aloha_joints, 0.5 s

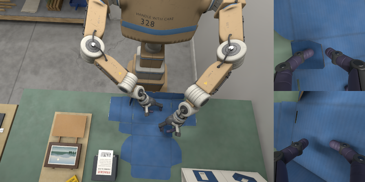R joints 88 7 -114 71 -30 4 -118, 496 26 30, 23 54 -81, 18 -84 -51, 39, tips 0 -29 146, 0 27 146. L joints 93 1 -122 50 -39 9 -123, 610 78 55, 42 -25 -87, -11 -97 23, 21, tips 0 19 146, 0 -18 147. Torso joints 531. Base. Camera 623 -84 824, -29 -2 -96, -7 100 1
[1.630, 0.015, -2.129, 0.868, -0.672, 0.157, -2.143, 0.17, 0.000, 0.019, 0.146, 0.000, -0.018, 0.147, 1.528, 0.114, -1.983, 1.240, -0.529, 0.072, -2.054, 0.31, 0.000, -0.029, 0.146, 0.000, 0.027, 0.146, 0.531, 0.000, 0.000, 0.000]

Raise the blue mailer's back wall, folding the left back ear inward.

[1.621, -0.131, -2.246, 0.627, -0.805, 0.259, -2.144, 0.01, 0.000, 0.009, 0.143, 0.000, -0.004, 0.143, 1.505, 0.111, -1.991, 1.220, -0.515, 0.081, -2.066, 0.54, 0.000, -0.029, 0.146, 0.000, 0.056, 0.149, 0.531, 0.000, 0.000, 0.000]
